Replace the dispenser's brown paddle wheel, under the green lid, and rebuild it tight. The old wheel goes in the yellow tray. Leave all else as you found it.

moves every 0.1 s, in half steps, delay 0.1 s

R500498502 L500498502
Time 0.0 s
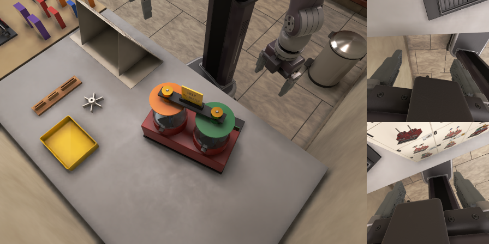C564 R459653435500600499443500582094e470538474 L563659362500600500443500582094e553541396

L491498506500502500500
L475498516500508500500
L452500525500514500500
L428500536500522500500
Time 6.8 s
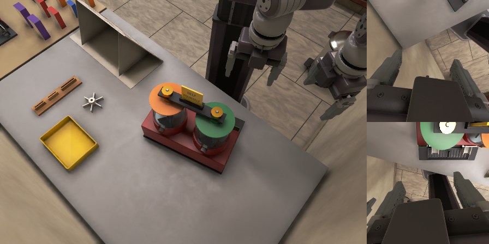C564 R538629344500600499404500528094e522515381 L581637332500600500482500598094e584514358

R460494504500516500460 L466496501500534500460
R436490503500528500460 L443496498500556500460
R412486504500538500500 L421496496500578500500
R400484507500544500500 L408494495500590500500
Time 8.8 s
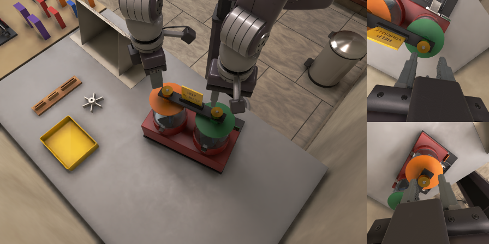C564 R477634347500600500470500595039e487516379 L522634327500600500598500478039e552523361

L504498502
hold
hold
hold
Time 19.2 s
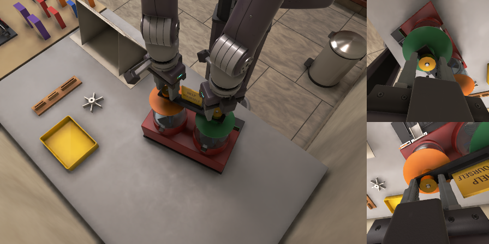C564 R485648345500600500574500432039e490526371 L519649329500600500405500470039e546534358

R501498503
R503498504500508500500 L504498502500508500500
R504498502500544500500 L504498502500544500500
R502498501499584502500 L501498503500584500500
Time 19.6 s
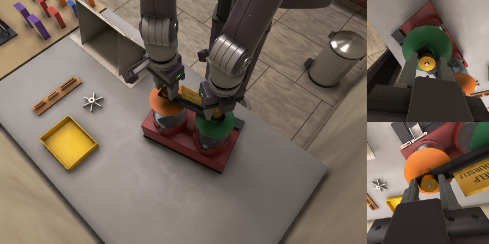C564 R485648346500600500568500427039e490526371 L519649329500600500403500477039e546533358

R502498501501602503500 L501500503500604500500
R504498502502606501500 L501500503500606500500
R504500502500608500500 L501498503500606500500
R501500503499606502500 L501498503500606500500
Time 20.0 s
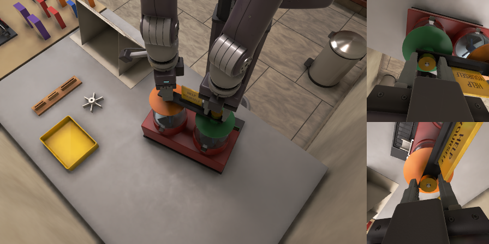C564 R485648345500600500498500400039e490526371 L519649329500600500414500552039e546534358

R501498503499604502500 L501498503500606500500
R504498502500604500500 L503498504499604502500
R504498502502606501500 L503498504499606502500
R502498501502606501500 L502498501498606499500
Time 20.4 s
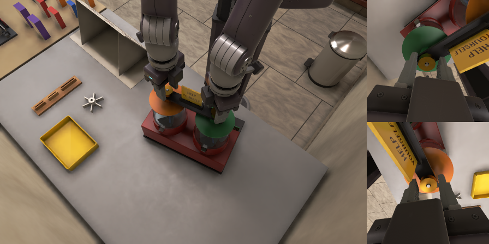C564 R485648345500600500426500433039e490526371 L519649329499600500479500598039e546533358

R502498501500606500500 L502498501498604499500
R501498503500608500500 L501498503500606500500
R501498503499606502500 L503498504500606500500
R502498501501604503500 L504498502500606500500
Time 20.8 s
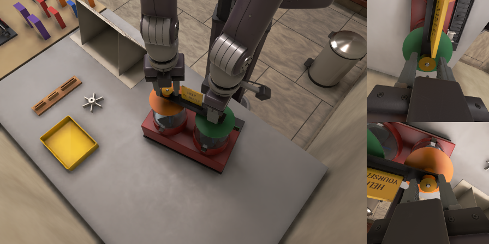C564 R485648345500600500400500508039e490526371 L519649329500600500556500583039e546533358

R502498501502606501500 L504498502500606500500
R502500501500606500500 L502498501500604500500
R501500503499606502500 L502498501500606500500
R501498503499598502500 L501498503499600502500
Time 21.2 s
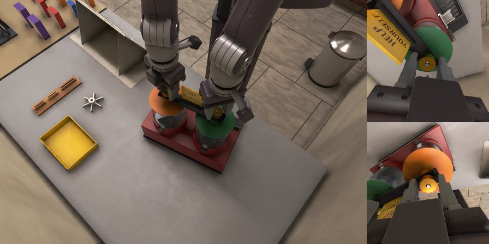C564 R485648345500600500438500578039e490526371 L519649329500600501599500516039e546533358

R502498501500560500500 L503498504499560502500
R502498501500520500500 L504498502500520500500
hold
hold
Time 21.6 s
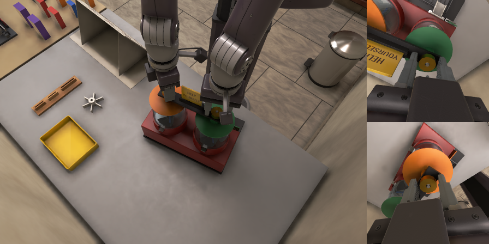C564 R485648345500600500470500596039e490526371 L520649329500600501597500478039e547533358

R501498503500500500482 L501498503500498500482
hold
hold
hold
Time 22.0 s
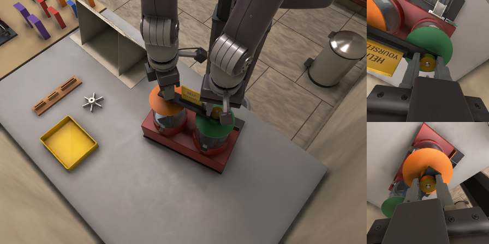C564 R485648345500600500470500596031e490526371 L519649329500600501598500478030e546533358

R504498502500492500500 L502498501500492500500
R504498502498454499500 L501498503500454500500
R504498502498414499500 L501498503500414500500
R504498502498398499500 L501498503500400500500
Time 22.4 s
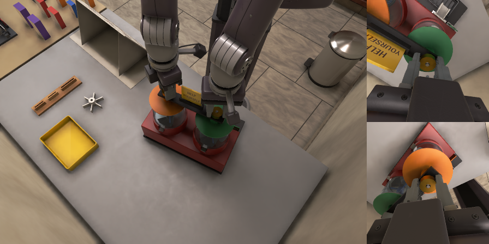C564 R485648345500600500448500585030e490526371 L519649329500600501600500503030e546533358

R503498504499394497500 L501498503500396500500
R503498504499394497500 L501498503500394500500
R503498504501394498500 L501498503500394500500
R503498504501394498500 L502498501500394500500
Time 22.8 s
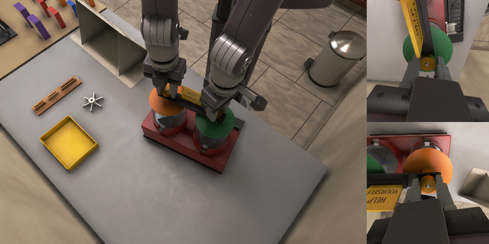C564 R485648345500600500402500521030e490526371 L519649329500600500567500574030e546533358

R502498505499396497500 L502498501500394500500
R502498505499394497500 L502498501500394500500
R502498505501394498500 L501498503500394500500
R502498505501396498500 L501498503500396500500
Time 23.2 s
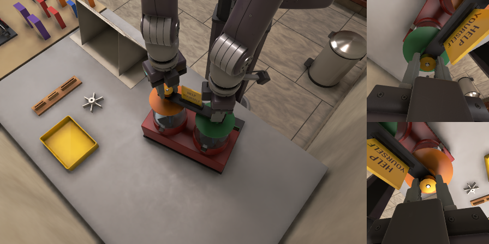C564 R485648345500600499418500443030e490526372 L519649329500600500492500600030e546533358

R500498504501396498500 L501498503500396500500
R500498504501394498500 L503498504500394500500
R500498504501394498500 L503498504500394500500
R500498504500394500500 L503498504500394500500
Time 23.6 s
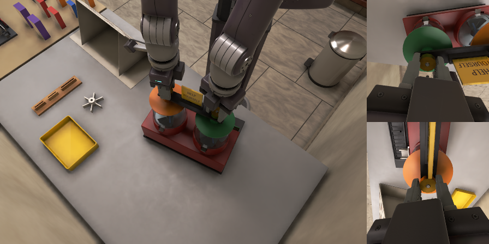C564 R485648345500600500485500401030e490526372 L519649329500600500422500563030e546533358

R500498504500396500500 L503498504500394500500
R498498504500394500500 L501498503500392500500
R498498504500400500500 L501498503500402500500
R498498504500440500500 L501498503500442500500
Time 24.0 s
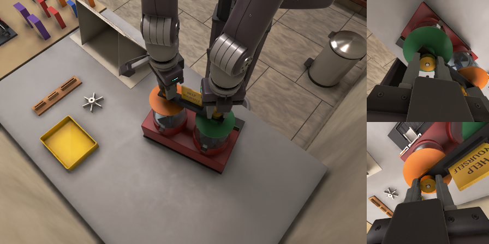C564 R485648345500600500560500420030e490526372 L519649329500600500401500487030e546533358

R498498504500478500510 L501498503500478500510
R499498502500496500509 L501498503500496500509
hold
R501498503500502500500
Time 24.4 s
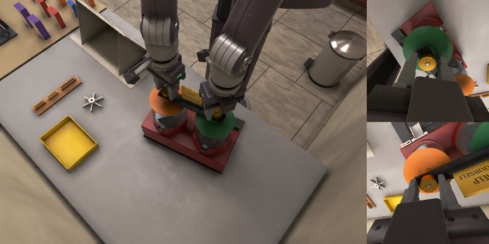C564 R485648345500600500574500433039e490526372 L519649329501600500405500470039e546533358

R502498501500510500500 L502498501500508500500
R504498502500546500500 L502498501500546500500
R504498502500586500500 L501498503500586500500
R501498503502602501500 L501498503500602500500
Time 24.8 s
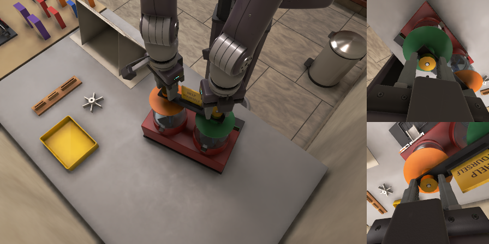C564 R485648345500600500555500416039e490526372 L519649329500600500400500494039e546533358

R501498503501604503500 L501498503500604500500
R502498501499606502500 L501500503500606500500
R504498502500604500500 L501500503500604500500
R503498504502604501500 L501498503500604500500
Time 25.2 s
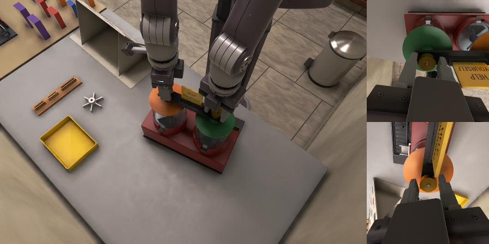C564 R485648345500600500477500403039e490526372 L519649329500600500427500568039e546533358

R502498501502604501500 L501498503500604500500
R502498501499606502500 L501498503500606500500
R502500501499606502500 L503498504500604500500
R504498502500604500500 L503498504500604500500
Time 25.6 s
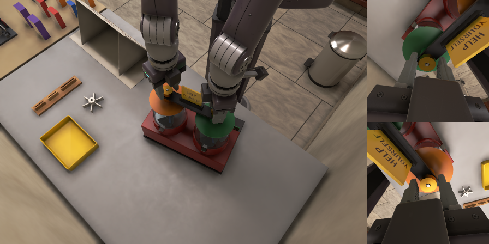C564 R485648345500600500414500450039e490526372 L519649329500600500499500600039e546533358

R504498502500604500500 L504498502500604500500
R501498503502606501500 L502498501500606500500
R502498501502606501500 L502498501500606500500
R502498501499604502500 L503498504499604502500
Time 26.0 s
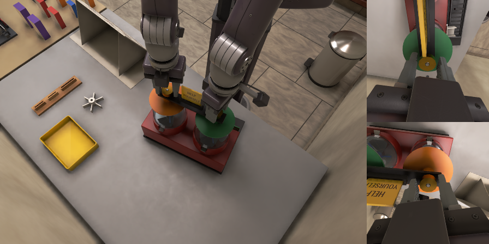C564 R485648345500600500404500528039e490526372 L519649329500600501572500570039e546533358

R502498501499606502500 L503498504499606502500
R501498503500606500500 L504498502500606500500
R501498503500598500500 L504500502498598499500
R500500500500560500500 L502500501500562500500
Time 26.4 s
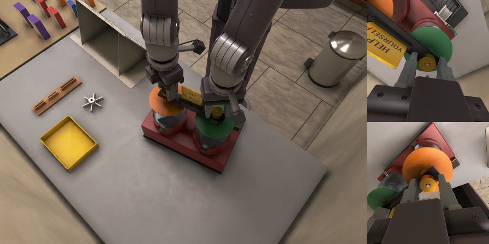C564 R485648345500600500454500589039e490526372 L519648329500600500600500496039e547533358

R502500501500520500500 L502498501500520500500
R502498501 L502498501
hold
hold
R501498503
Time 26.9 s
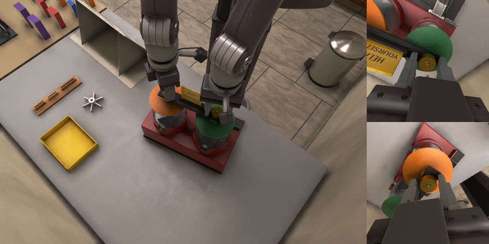C564 R485648345500600500470500595039e490526372 L519649329500600500598500478039e547533358

L501498503
R502498505 L503498504
hold
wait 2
R502498501500500500482 L501498503500500500482
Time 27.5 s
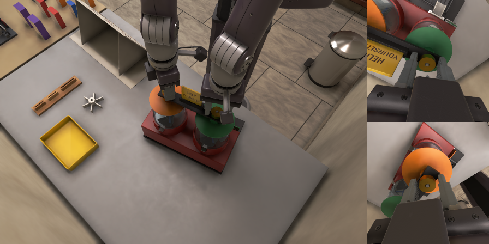C564 R485648346500600500470500595039e490526372 L520649329500600500598500479039e547533358

hold
hold
L502498501
R503498504500476500500 L502498501500476500500
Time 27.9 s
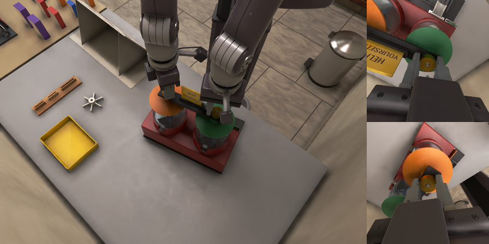C564 R485648345500600500470500595030e490526372 L519648329500600500598500479030e547533358

R501498503500432500500 L502498501500432500500
R501498503500402500500 L500498500500404500500
R501498503500396500500 L502498501500396500500
R501498503500394500500 L502498501500394500500
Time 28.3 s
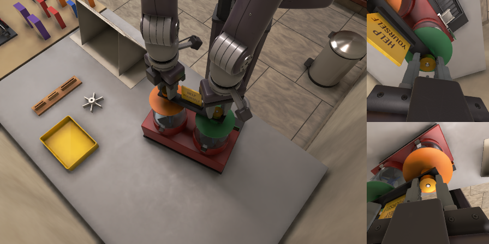C564 R485647345500600500425500566030e490526372 L519648329500600500595500532030e546533358

R501498503498394499500 L502498501500394500500
R501498503499394497500 L502498501500394500500
R501498503501394498500 L502498501500394500500
R501498503501394498500 L502498501500394500500
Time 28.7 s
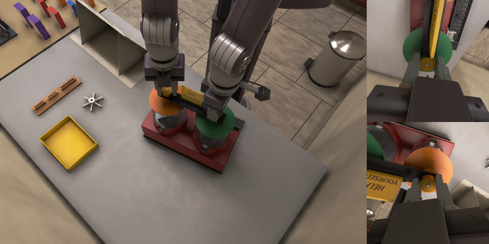C564 R485647345500600500400500492030e490526372 L519648329500600500542500591030e546533358

R501498503501392498500 L504498502500394500500
R501498503501394498500 L504498502500394500500
R501498503501394498500 L504498502500392500500
R501498503501394498500 L504498502500392500500
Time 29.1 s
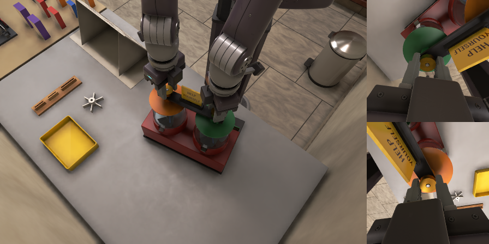C564 R485647345500600500438500421030e490526373 L519648329500600500463500593030e546533358

R501498503501394498500 L504498502500394500500
R501498503501394498500 L505498503500394500500
R501498503501394498500 L504498505500394500500
R503498504501394498500 L504498505500392500500
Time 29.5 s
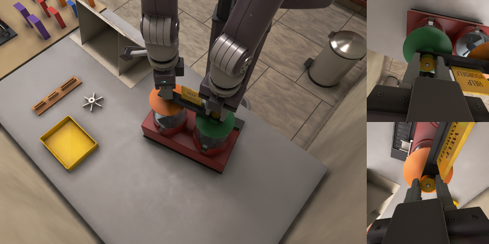C564 R485647345500600500515500401030e490526373 L519648328500600500407500536030e547533358

R503498504500396500500 L504498505500396500500
R503498504498420499500 L503498504500420500500
R503498504501462498500 L503498504500462500500
R503498504500490500510 L502498505500490500510
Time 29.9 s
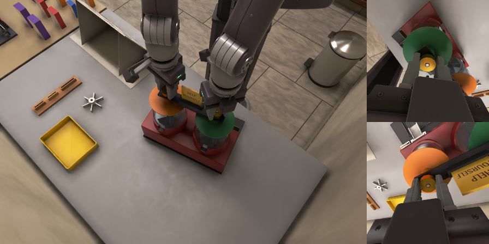C564 R485647345500600500572500431030e490526373 L520648328500600500404500472030e547533358

R503498504500498500509 L502498505500498500509
L501498503
hold
R500498500500526500500 L500498500500524500500
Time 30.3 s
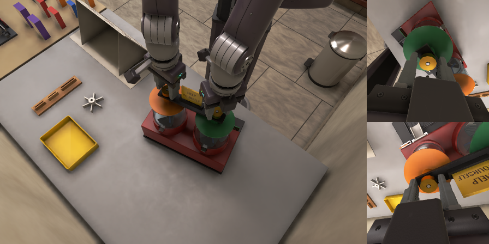C564 R485647346500600500574501433039e491526373 L519648329500600500405500470039e547533358

R500498500500568500500 L500498500500568500500
R502498501500596500500 L501498503500598500500
R501498503499604502500 L501498503500604500500
R501498503499606502500 L501498503500604500500
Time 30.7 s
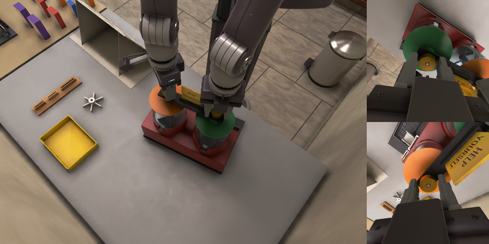C564 R485647345500600500528500404039e490526373 L519648329500600500403500524039e547533358

R503500504500604500500 L501498503500604500500
R501500503502604501500 L501498503500604500500
R502498501502606501500 L501500503500604500500
R502498501499604502500 L501500503500604500500
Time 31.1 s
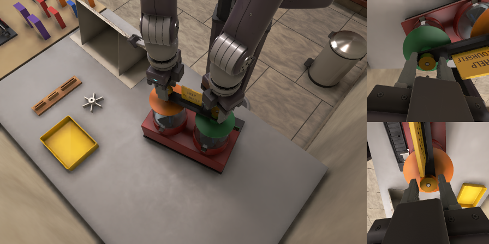C564 R485647345500600500449500414039e490526373 L519648329500600500450500587039e547533358

R501498503499604502500 L501498503500606500500
R503498504500606500500 L502498505500606500500
R503498504500608500500 L503498504499606502500
R502498501502604501500 L503498504499604502500
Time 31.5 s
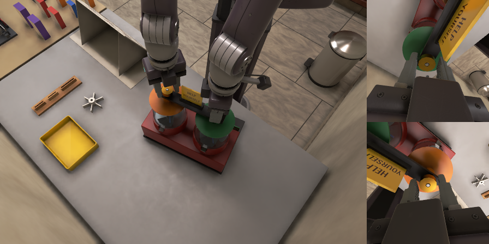C564 R485647346500600500401500488039e490526373 L519648329500600500538500592039e547533358

R502498501502606501500 L503498504498606499500
R502498501500606500500 L504498502498606499500
R501498503499604502500 L504498502500606500500
R503498504499604502500 L504498502500604500500
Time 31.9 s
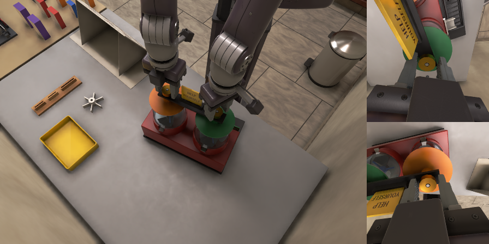C564 R485647345500600500417500556039e490526373 L519648329500600500590500544039e547533358

R504498502500606500500 L504498502500604500500
R502498501500582500500 L502498501500582500500
R502500501500536500500 L502498501500538500500
R501500503500508500500
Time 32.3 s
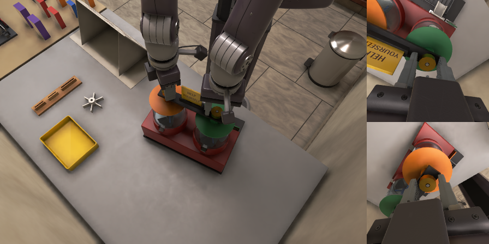C564 R485647345500600500469500595039e490526373 L519648329500600500598500479039e547533358

R501498503
hold
R502498501500500500482 L501500503499500502482
hold
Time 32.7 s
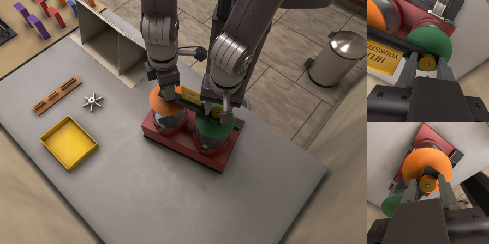C564 R485647345500600500470500595038e490526373 L520648329500600500598500478038e547533358

hold
hold
R503498504500492500500 L502498501500492500500
R503498504500454500500 L501498503500454500500
R503498504500414500500 L501498503500414500500
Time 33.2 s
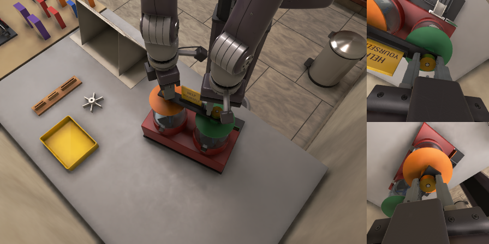C564 R485647345500600500468500595030e490526373 L519648329500600500598500480030e547533358

R503498504500398500500 L501498503500398500500
R503498504500396500500 L501498503500396500500
R501498503501394498500 L502498501500396500500
R501498503501394498500 L502498501500394500500
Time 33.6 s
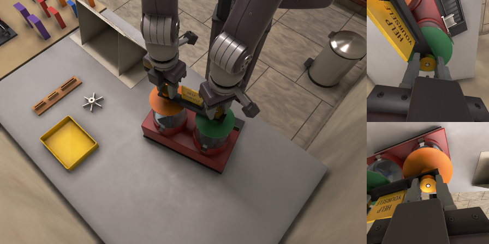C564 R485647345500600500413500549030e491526373 L519648329500600500586500551030e547533359

R501498503499396497500 L502498501500394500500
R501498503499396497500 L502498501500394500500
R501498503498394499500 L502498501500394500500
R501498503500394500500 L502498501500394500500
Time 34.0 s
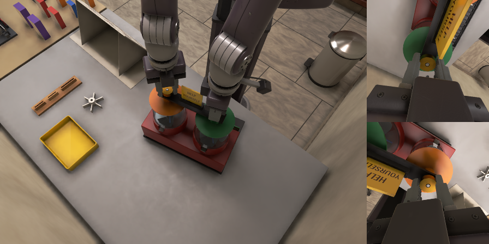C564 R485647345500600500408500461030e490526373 L519648329500600500512500599030e546533358

R501498503501394498500 L504498502500394500500
R501498503501394498500 L504498502500394500500
R501498503501396498500 L504498502500396500500
R501498503501392498500 L504498502500394500500
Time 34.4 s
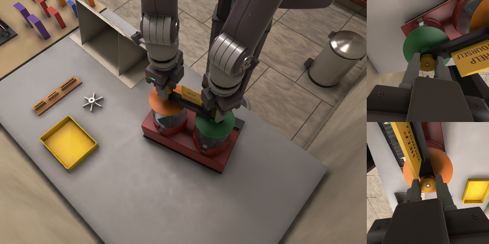C564 R485647345500600500455500411030e490526373 L519648329500600500445500583030e547533358

R501498503501394498500 L504498502500396500500
R501498503500396500500 L503498504500394500500
R501498503500396500500 L503498504500394500500
R501498503501402498500 L503498504500402500500
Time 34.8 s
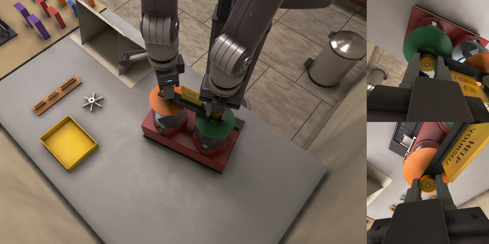C564 R485647345500600500534500406030e490526373 L519648328500600500401500517030e547533358

R503498504500438500500 L503498504500440500500
L503498504500478500500
hold
hold
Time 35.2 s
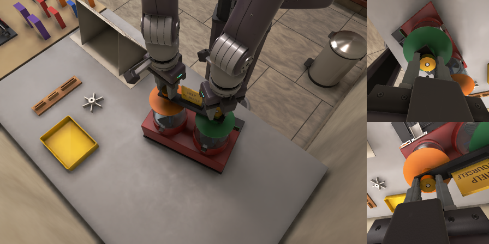C564 R485647345500600500574500432030e491526373 L520648328500600500405500470030e547533358

R501498503500500500510 L501498503500500500510
R501498503500500500509 L501498503500500500509
hold
hold
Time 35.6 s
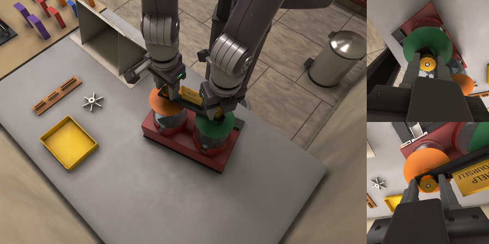C564 R485647345500600500574500433040e491526373 L520648328500600500405500469030e547533358

hold
hold
R502498501500508500500 L502498501500508500500
R502498501500546500500 L502498501499546502500
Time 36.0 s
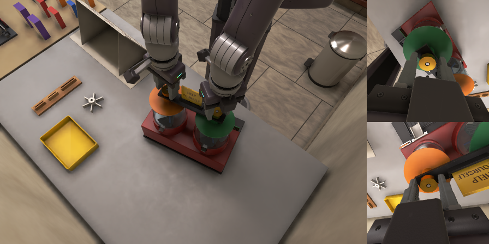C564 R485647345500600500574500432039e490526373 L519648329500600500405500470039e547533358

R502498501500586500500 L501498503499586502500
R501498503500602500500 L501498503500604500500
R501498503499604502500 L499498502500606500500
R501498503499606502500 L499498502500604500500
